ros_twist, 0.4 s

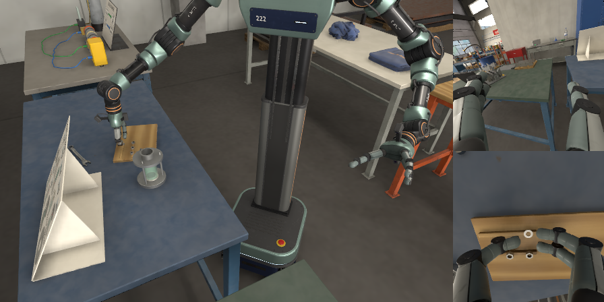R 372 -584 36, 0 1 -100, -87 -50 0, 22, tips 0 -20 129, 12 19 130, -12 19 130. L 467 380 248, 91 -40 -7, -41 -87 -28, 126, tips 0 75 145, 12 -74 147, -12 -74 147. Base. Camera 1235 228 808, -75 -29 -60, -36 93 0

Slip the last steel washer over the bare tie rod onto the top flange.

right_twist: {linear: {x: -0.002, y: -0.001, z: -0.014}, angular: {x: 0.00, y: 0.00, z: 0.00}}
right_gripper: {position: 0.022}
right_thumb: {thumb_x: 0.000, thumb_y: 0.000, thumb_z: 0.000}
right_index: {index_x: 0.000, index_y: 0.000, index_z: 0.000}
right_middle: {middle_x: 0.000, middle_y: 0.000, middle_z: 0.000}
left_twist: {linear: {x: 0.001, y: 0.001, z: -0.001}, angular: {x: 0.00, y: 0.00, z: 0.00}}
left_gripper: {position: 0.126}
left_thumb: {thumb_x: 0.000, thumb_y: 0.000, thumb_z: 0.000}
left_index: {index_x: 0.000, index_y: 0.000, index_z: 0.000}
left_middle: {middle_x: 0.000, middle_y: 0.000, middle_z: 0.000}
cmd_vel: {linear: {x: 0.000, y: 0.000}, angular: {z: 0.000}}
